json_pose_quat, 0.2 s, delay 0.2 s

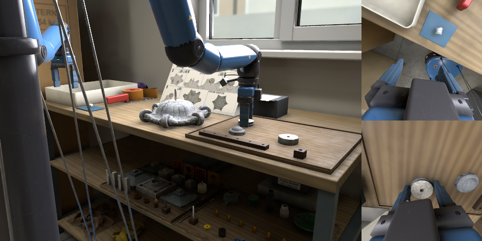R 517 -345 23, 0 0 -100, -100 -6 0, 63. L 438 414 120, 0 0 -100, 0 -100 0, 94. Base. Camera -498 -594 296, 87 43 -25, 44 -90 -1
{"right": {"position": [0.517, -0.345, 0.023], "rotation": [0.000, -0.729, 0.684, -0.002], "gripper": 0.063}, "left": {"position": [0.438, 0.414, 0.120], "rotation": [0.000, 1.000, 0.001, 0.000], "gripper": 0.094}, "base": [0.000, 0.000, 0.000]}

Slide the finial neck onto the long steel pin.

{"right": {"position": [0.516, -0.312, 0.061], "gripper": 0.059}}
